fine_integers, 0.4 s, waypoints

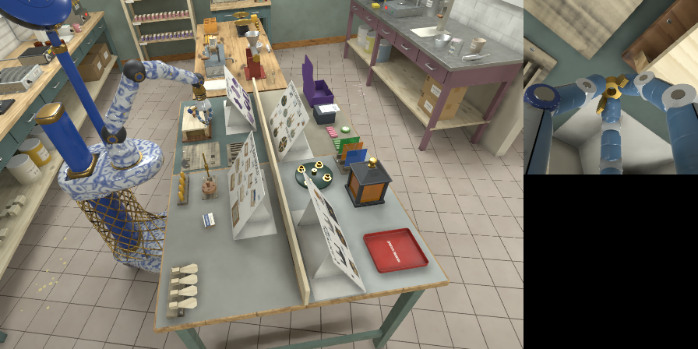R 488 198 149, 0 -1 -100, -21 98 -1, 11, tips 0 -13 147, 13 8 146, -10 6 145. Base. Camera 652 -1268 1095, 6 72 -70, 99 -14 -6
48781,19758,14913,-3377,31201,-86,1059,0,-1323,14665,1280,807,14603,-985,598,14454,0,0,0

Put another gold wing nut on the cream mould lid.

46980,24993,13341,-3731,31174,13,724,100,893,13360,-936,-1256,12802,807,-695,13155,2,39,1
